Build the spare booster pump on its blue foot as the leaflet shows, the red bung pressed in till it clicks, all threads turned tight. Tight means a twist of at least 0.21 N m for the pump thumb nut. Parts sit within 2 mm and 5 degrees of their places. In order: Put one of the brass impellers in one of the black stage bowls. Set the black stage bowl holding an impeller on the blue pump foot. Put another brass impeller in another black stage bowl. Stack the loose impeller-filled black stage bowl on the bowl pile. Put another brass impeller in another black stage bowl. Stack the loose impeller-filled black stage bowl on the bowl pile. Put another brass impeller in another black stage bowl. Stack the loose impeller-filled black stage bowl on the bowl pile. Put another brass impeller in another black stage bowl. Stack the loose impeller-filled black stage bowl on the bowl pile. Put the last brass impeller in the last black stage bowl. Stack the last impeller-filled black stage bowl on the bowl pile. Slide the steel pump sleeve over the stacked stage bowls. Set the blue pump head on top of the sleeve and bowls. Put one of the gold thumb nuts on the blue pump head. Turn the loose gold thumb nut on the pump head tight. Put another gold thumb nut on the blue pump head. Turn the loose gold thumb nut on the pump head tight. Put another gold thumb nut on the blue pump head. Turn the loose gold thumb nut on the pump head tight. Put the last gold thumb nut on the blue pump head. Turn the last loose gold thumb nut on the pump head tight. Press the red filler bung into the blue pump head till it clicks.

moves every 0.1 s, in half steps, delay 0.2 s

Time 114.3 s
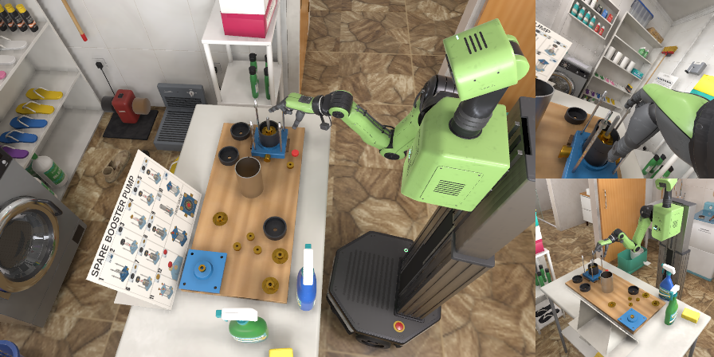C557 R497746472453587516423451540064t515494625i519602625m506543582r490540566e593767453

Ri499502499m500500499
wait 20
R500494500e502494499
R500484500e502484499
R502472499e502472499
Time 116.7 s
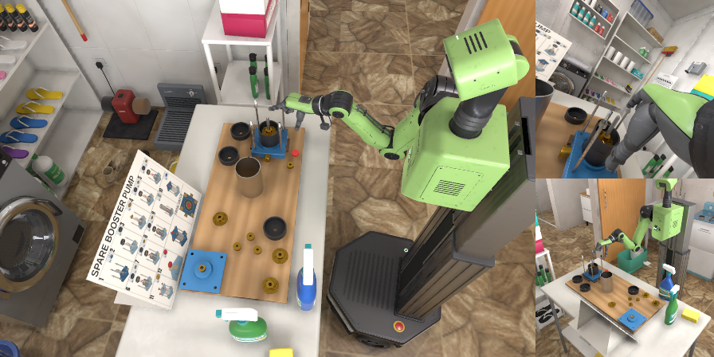C557 R497746472453587516423451540071t515488623i515603625m506544574r490540566e593766453

R502460499e500462500
R500450500e496456502
R500446500e492454502
R500452500e496456502
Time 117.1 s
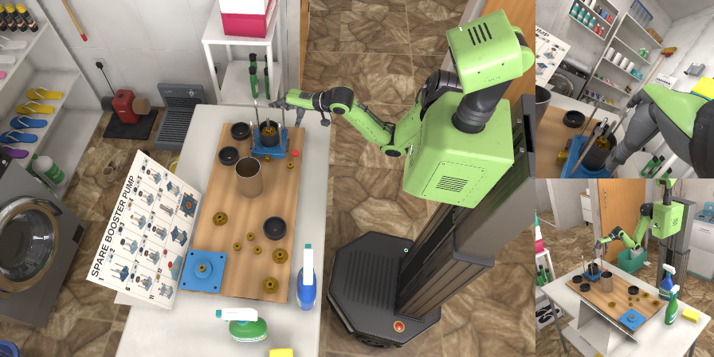C557 R497739472453587516423451540071t515488623i515603625m506544574r490540566e593759453

R500454500e498458501
R500456500e498458501
R500460500e502458499
R500456500e500458500
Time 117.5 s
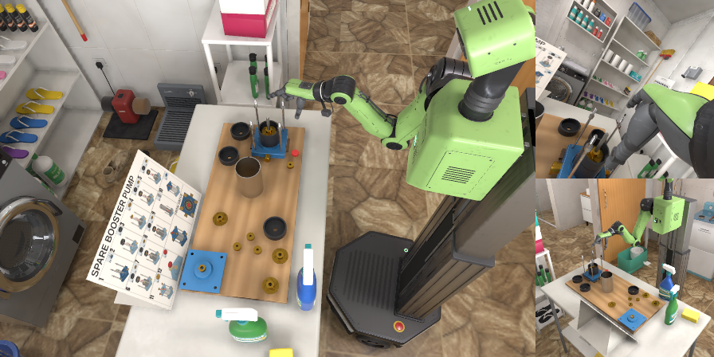C557 R497730472453587516423451541071t515488623i515603625m506544574r490540566e592751453

R500458500e503458501
R500456500e500458500
R500458500e500458500
R500458500e500458500
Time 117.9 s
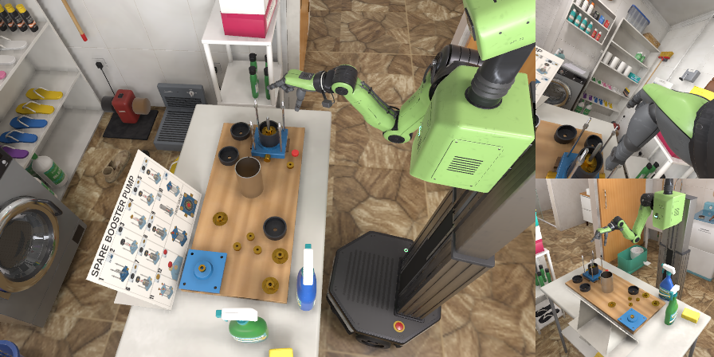C557 R497720471453587516423451540071t515488623i515603625m506544574r490540566e592742453

R500460500e503458501
R500458500e501458502
R500456500e500458500
R500458500e501458502
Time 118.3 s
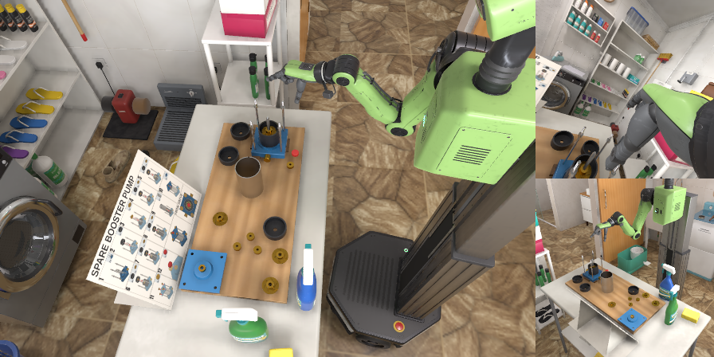C557 R497711471453587516423451541071t515488623i515603625m506544574r490540566e592733453

R500466500e506460499
R500478500e511466499
R500488500
hold
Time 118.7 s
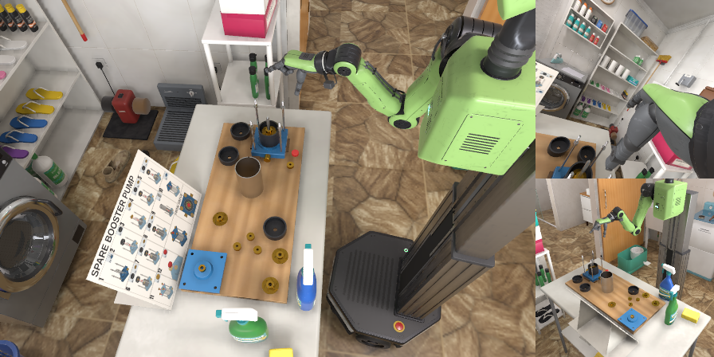C557 R497703471453587516423451540071t515488623i515603625m506544574r490540566e592724453

hold
hold
hold
hold
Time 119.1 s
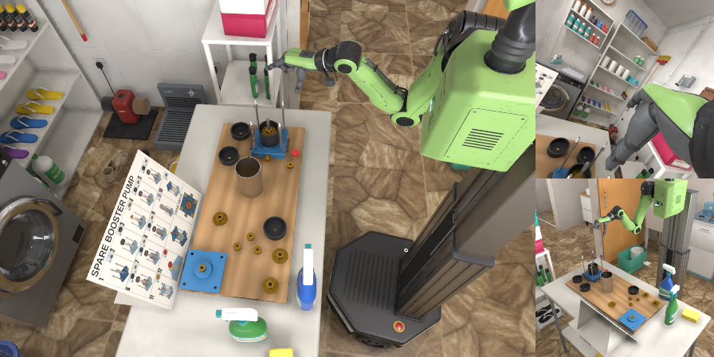C557 R497701472453587516423451540071t515488623i515603625m506544574r490540566e593722453

R500498500t500503501i500499500
R498490505499502507500t500514502i500491501
R497478513496504513500t500516501i500488500
R497462517493506522500i500493499
R498448519490506530500t500509499
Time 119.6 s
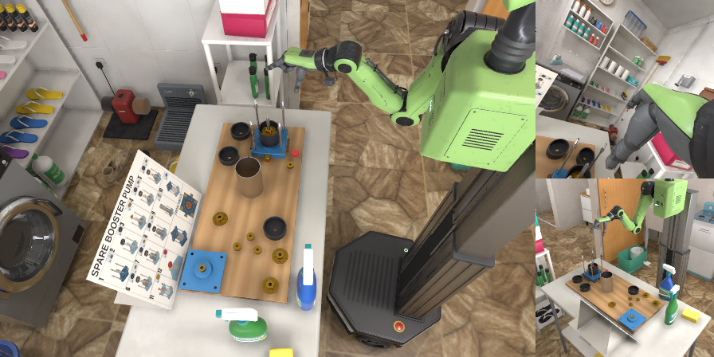C557 R497700472451586516424449541064t515492624i515597626m506544574r490540566e593722453

R497440517489504532500t500512500i500493499
R498436514489502535500t500514500i500488500
R500434509489498535500t500512500i500488500
R502434504488496533500t500510500i500488500
